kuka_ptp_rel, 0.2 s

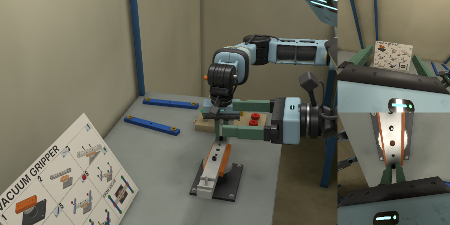R joints 114 18 -85 91 -91 95 163, 501 -39 137, -1 0 -100, 100 1 -1, 12. L joints 23 79 38 138 56 -53 -140, 472 370 437, 99 -15 -8, -16 -98 -9, 110. Torso joints 415. Base. Camera 487 1050 825, 14 -86 -48, -99 -14 -5

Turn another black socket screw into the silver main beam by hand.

R: PTP_REL {A1 0.02, A2 0.26, A3 -0.03, A4 0.77, A5 -0.34, A6 -0.19, A7 0.75}
R: GRIP(22.0)
L: PTP_REL {A1 0.02, A2 -0.02, A3 0.06, A4 0.05, A5 0.03, A6 -0.07, A7 0.00}
